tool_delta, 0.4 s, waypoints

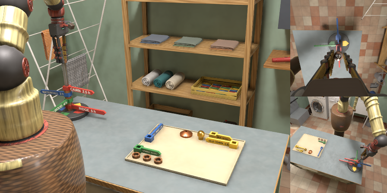R -434 488 1679, 0 100 0, 42 0 91, 32. Base. Camera 1619, -2 39 92, 100 4 0

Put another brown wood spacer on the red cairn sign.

R492499574500547500497 B500500500
